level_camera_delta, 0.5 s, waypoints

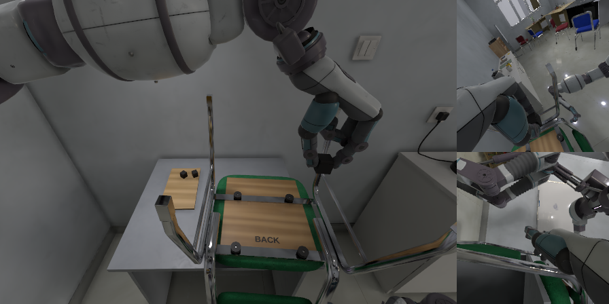R 320 703 214, -69 37 62, -72 -33 -61, 0, tips 83 118 98, 33 101 130, 7 105 137. L 172 207 270, 0 100 0, -100 0 3, 7, tips 21 -39 152, 24 -78 154, 9 -55 79. Base. Head 0 35. Camera 1399, 0 58 81, 100 0 0

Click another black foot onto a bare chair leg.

R500500500499500500500t501500500i500500500m500500500 L592448430500500499493t503474491i504524491m500500500 E498502
